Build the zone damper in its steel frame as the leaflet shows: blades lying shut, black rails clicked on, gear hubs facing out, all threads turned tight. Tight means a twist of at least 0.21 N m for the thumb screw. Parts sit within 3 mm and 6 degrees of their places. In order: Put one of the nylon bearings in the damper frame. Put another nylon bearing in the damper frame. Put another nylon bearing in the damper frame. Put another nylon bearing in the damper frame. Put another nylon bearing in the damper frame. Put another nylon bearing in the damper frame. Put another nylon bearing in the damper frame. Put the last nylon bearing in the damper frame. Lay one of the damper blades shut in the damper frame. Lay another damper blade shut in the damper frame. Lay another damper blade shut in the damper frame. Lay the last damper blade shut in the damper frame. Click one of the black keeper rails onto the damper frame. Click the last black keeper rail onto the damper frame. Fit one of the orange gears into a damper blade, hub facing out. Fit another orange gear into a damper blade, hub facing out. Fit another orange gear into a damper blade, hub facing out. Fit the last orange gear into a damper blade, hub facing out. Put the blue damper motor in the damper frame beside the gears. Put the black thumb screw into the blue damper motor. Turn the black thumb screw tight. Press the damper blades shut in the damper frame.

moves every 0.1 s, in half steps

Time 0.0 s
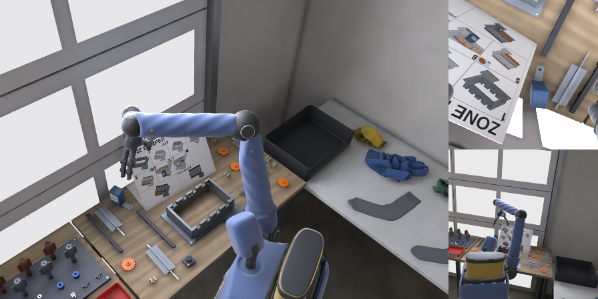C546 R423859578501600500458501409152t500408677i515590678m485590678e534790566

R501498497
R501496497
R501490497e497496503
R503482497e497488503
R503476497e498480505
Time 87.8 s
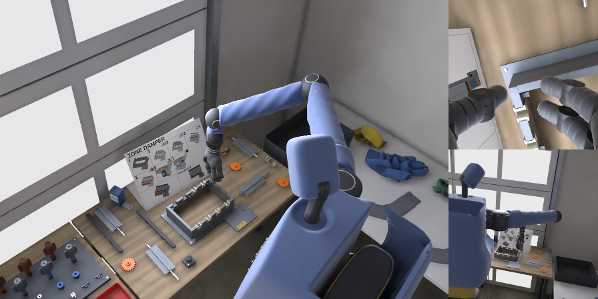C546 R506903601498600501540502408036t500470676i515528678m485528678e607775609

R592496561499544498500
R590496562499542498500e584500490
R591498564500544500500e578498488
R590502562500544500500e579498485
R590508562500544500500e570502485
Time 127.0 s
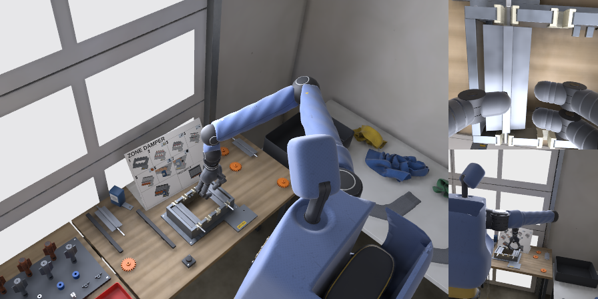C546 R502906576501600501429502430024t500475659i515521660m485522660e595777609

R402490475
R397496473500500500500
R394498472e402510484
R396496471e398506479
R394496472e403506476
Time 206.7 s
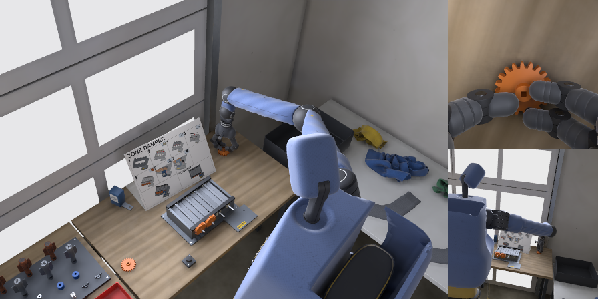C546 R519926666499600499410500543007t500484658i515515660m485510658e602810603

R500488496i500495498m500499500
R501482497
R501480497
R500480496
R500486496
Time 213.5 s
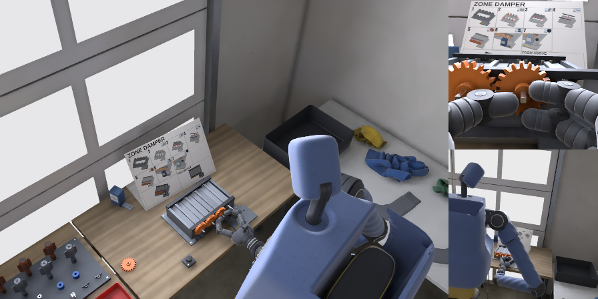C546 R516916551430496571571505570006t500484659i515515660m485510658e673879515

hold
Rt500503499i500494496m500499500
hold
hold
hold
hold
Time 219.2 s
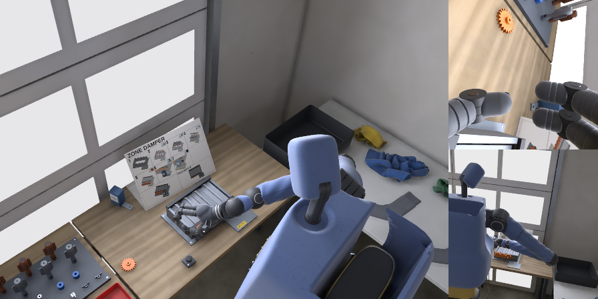C546 R469890518415553500448418524022t500477658i515521660m485521660e641852574

R432522467523468474500
R435524468522470472500
R435524468521472470500
R435524468521472468500
R431524466521470464500e302470521
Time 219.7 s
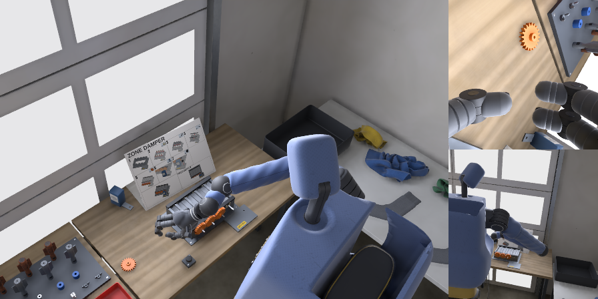C546 R455897511428570494431428495022t500477658i515521660m485521660e604852581

R429526465520470462500e290460509
R427526466519470460500
R431526466518472459500
R433524465517474457500
R432524463516474458500
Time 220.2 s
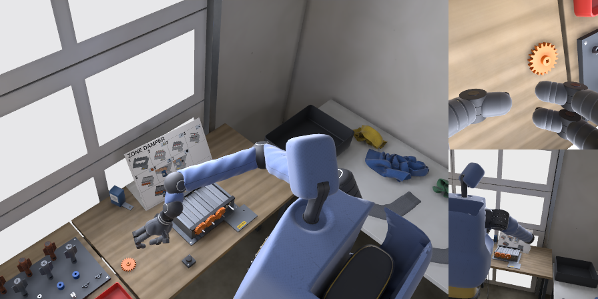C546 R436906503459591493417459461022t500477658i515521660m485521660e554843578

R435522464514474458500e317428448
R440520466513478461500e329398454
R445520471512480464500e342388450
R448526473508480465500e358400436
R459528477506484471500e390422438
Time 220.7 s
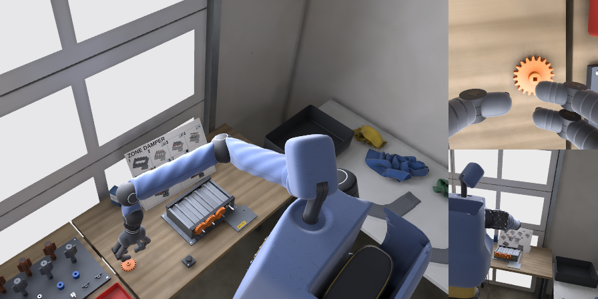C546 R422914496492600498420492441022t500477658i515521660m485521660e512820564

R471524485503490483500e424442454
R488518492503494492500e460466476
Re485486491
R501500497
hold
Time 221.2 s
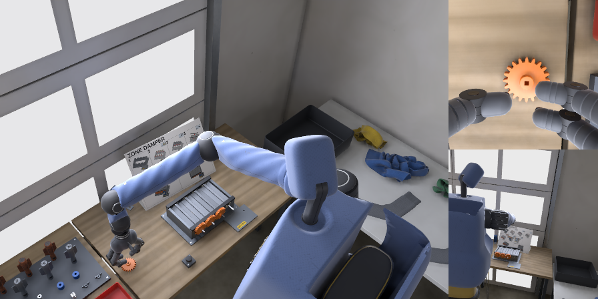C546 R418918494501600500423501437022t500477658i515521660m485521660e501811558

hold
hold
hold
R500498496
hold
hold
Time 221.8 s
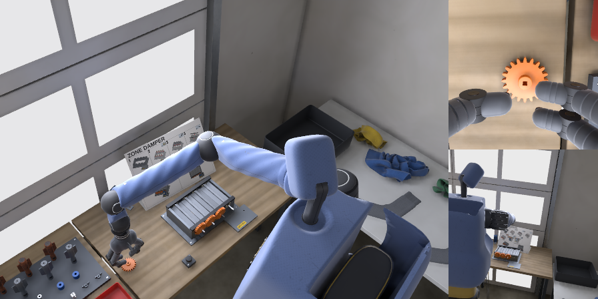C546 R418918494500600500423500437022t500477658i515521660m485521660e501811558

R500508496e497496497
R499520494e493494494
R497526495498500501500e492486497
R498526496e490480498
R500524500e489482496
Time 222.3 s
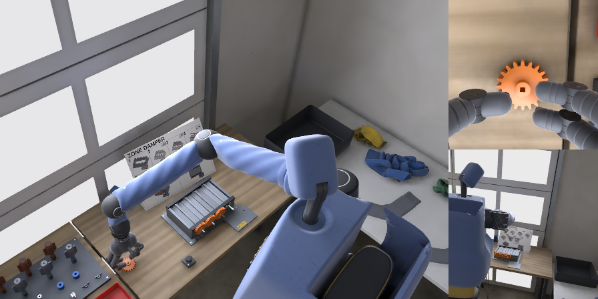C546 R418923493500600499422500437022t500477658i515521660m485521660e499808557

R501524497e490490493
R502514499
R501502497
hold
hold
hold
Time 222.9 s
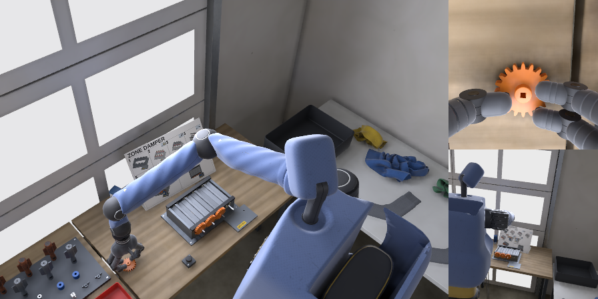C546 R418927493500600499422500437022t500477658i515521660m485521660e498807556

hold
R502498499
hold
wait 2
Rt500505500i500495500m500495500
hold
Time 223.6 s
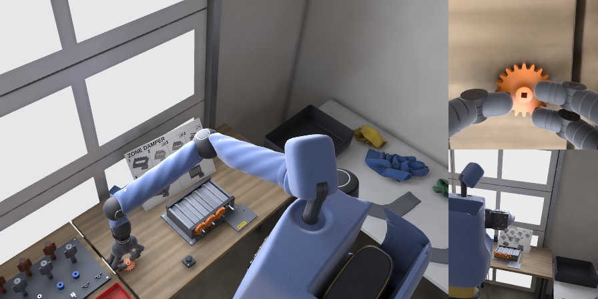C546 R418927494500600499422500437017t500479658i515519660m485519660e499807557

Ri500495500m500495500
Rt500503500i500495500m500495500
Rt500503500m500497500
Rt500503500
Rt500500499i500499498m500500499
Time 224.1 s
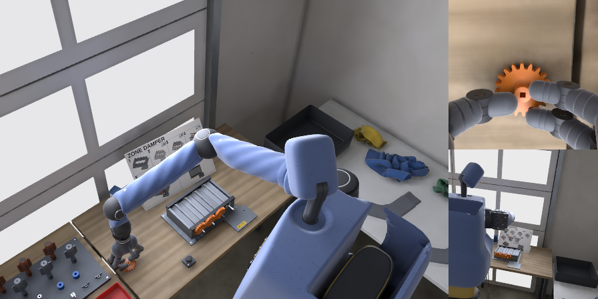C546 R418927494500600499422500437009t500483659i515515661m485513660e499807557

Rt500501498i500497498m500499499
hold
Rt500503498i500496499m500497499e492486497
R499496498t500504498e488476497
R499494498e488474497
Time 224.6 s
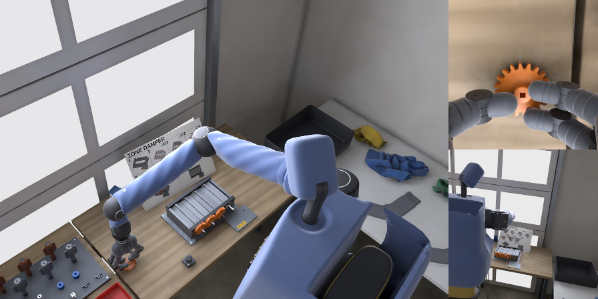C546 R418927494500600499422500437007t500483658i515514660m485511659e497804557

R500490496i500495498e492484497
R499482498t500504498m500499500e496486500
R501482497
R501484497m500499500
R501488497
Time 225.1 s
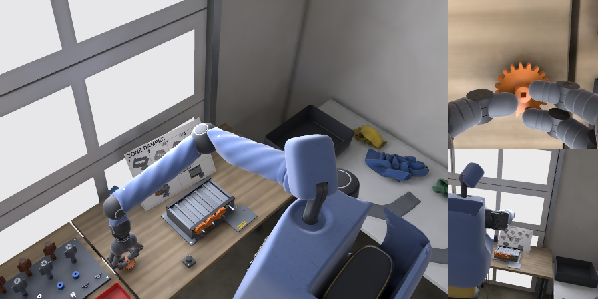C546 R418923494500600499422500437006t500483658i515514661m485510659e497800557

hold
hold
hold
R524486509498510514500e540488548
R549476519496518528500e587490594
R564468530491524537500e621502614
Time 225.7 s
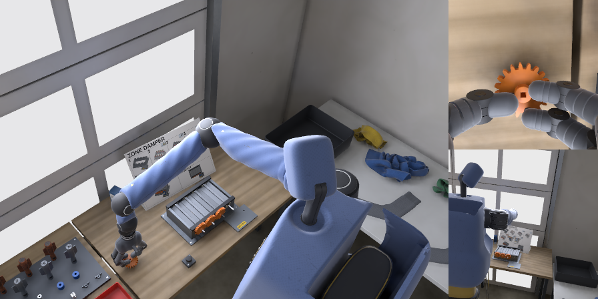C546 R422921496491600498419492442006t500483658i515514661m485510659e505798566

R565470527489524538500
R564470528488524536500
R563472526486526537500
R562472524484526536500
R565472527484526536500e671540569
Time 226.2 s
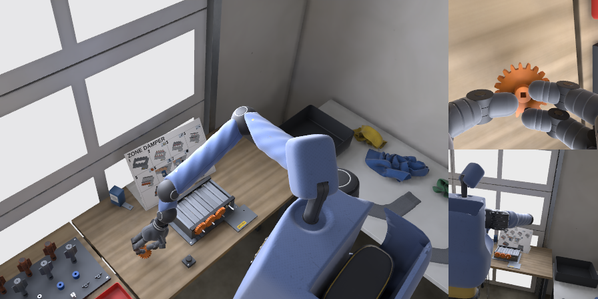C546 R437913503458591493416459464006t500483658i515514661m485509658e540804590

R566472529482526537500e678540556
R568472528481526535500
R568470528480528533500
R572470531478530534500t500504499i500493497
R572468531477532535500e691546504
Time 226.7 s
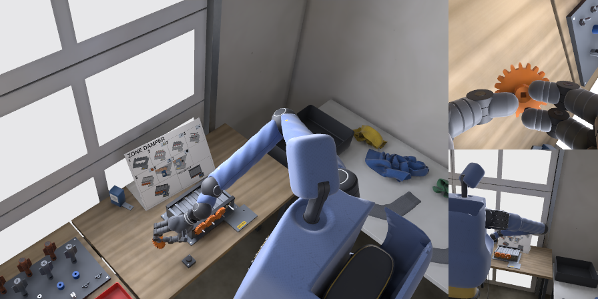C546 R454905510432573493427432493006t500483658i515514661m485509658e584815600

R574468532475532536500e685542491
R574468532474532534500t500503498i500494496e670538481
R577468533473534532500t500502499i500495497e656534474
R574470532472534530500m500501501
R574476532470534529500t500502499i500496498
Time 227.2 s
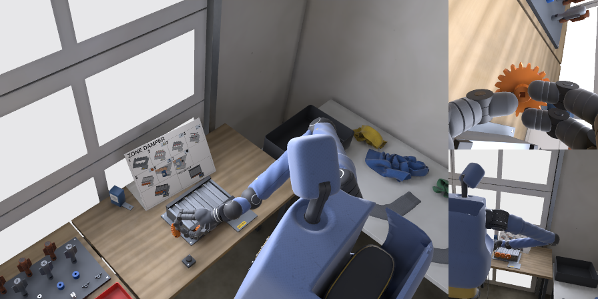C546 R471897518416555499447419527006t500483659i515514661m485509659e623823596

R574484532471534529500
R576490531472534526500t500501499m500501500
R573496530472536524500i500497498e573522466
R571500529472536524500e560522468
R567502526473534523500t500502499e551526468
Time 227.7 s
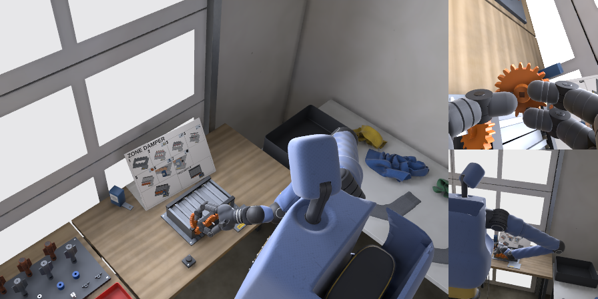C546 R491893528408537515480425563007t500482659i515513660m485511659e644828588

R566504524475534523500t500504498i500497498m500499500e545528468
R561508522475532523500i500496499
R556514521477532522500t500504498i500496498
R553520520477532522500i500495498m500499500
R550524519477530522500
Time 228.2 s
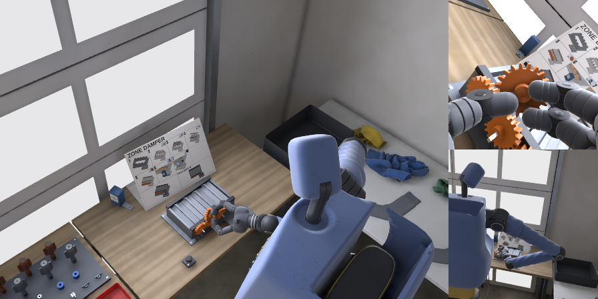C546 R506896536409526533512442581006t500483659i515514661m485510659e653835580

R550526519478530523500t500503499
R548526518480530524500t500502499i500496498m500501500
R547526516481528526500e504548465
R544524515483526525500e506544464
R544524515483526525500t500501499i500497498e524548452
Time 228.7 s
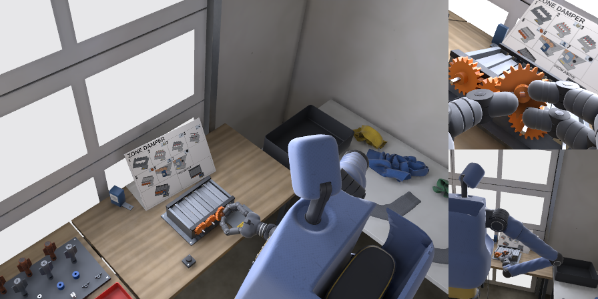C546 R519902542414516549542464584007t500483659i515514661m485510659e656846572

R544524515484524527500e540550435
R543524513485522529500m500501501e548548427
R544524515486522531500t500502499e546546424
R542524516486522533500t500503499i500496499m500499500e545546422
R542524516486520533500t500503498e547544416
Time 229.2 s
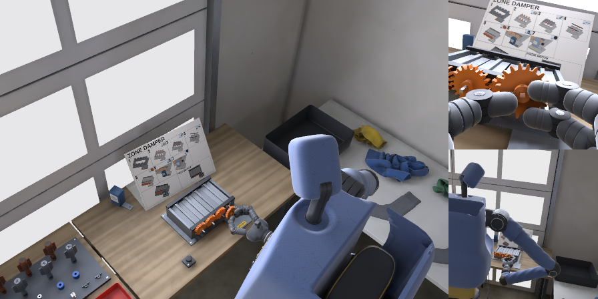C546 R530909547423503564563491577007t500483659i515514661m485511660e668858554

R534524517489516529500e541538422
R522524519491512524500e529532434
R507524519495508518500t500502499i500496498m500501500e517526450
R494520516e507520468
R492514510t500501500i500497498e503510483
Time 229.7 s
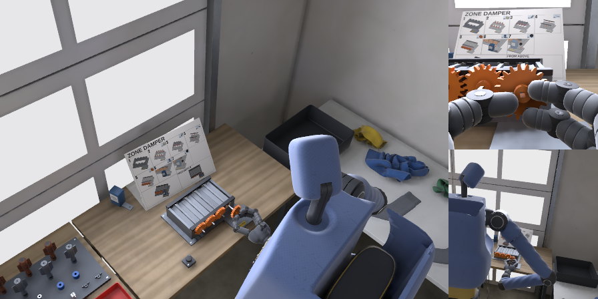C546 R534915553429494571570509571007t500483659i515514662m485511660e674866539

hold
R500500500
hold
hold
R496494502497498499500e510488507
